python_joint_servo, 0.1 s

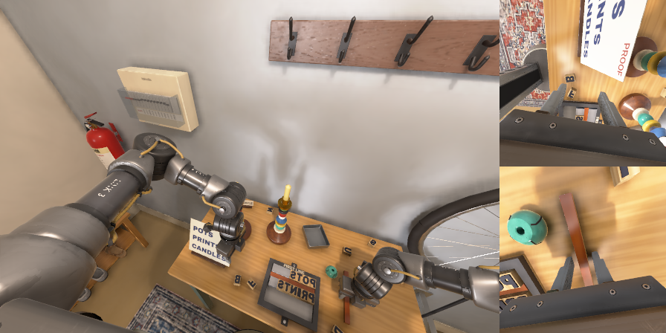R joints 56 44 -107 97 -50 -28 147, 372 -319 16, 0 0 -100, -19 -98 0, 35. L joints 84 16 -118 114 -65 -18 78, 395 130 169, 1 0 -100, 95 -31 1, 60. Torso joints 938. Base. Camera 133 16 828, 75 15 -65, 19 -98 0
right.servo_j([0.977, 0.774, -1.866, 1.696, -0.880, -0.491, 2.566])
right.gripper.move(0.035)
left.servo_j([1.463, 0.280, -2.053, 1.998, -1.134, -0.307, 1.357])
left.gripper.move(0.060)
torso.move(0.938)
base.move(0.000, 0.000, 0.000)

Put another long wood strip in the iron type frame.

right.servo_j([0.976, 0.775, -1.864, 1.696, -0.882, -0.491, 2.575])
right.gripper.move(0.000)
